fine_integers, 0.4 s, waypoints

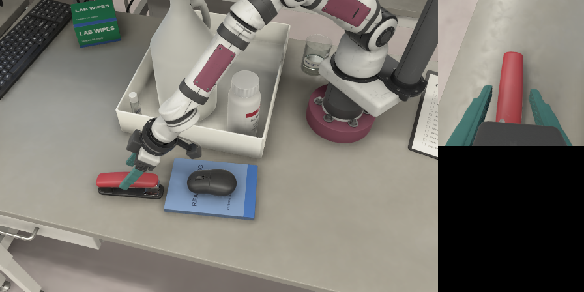R 544 -118 74, 39 -34 -85, -66 -75 0, 49. Camera 682 401 826, -36 -49 -79, -81 59 0
54413,-11822,7405,26724,-10015,7511,4941

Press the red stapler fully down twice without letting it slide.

51467,-9296,8649,26776,-10033,7416,0
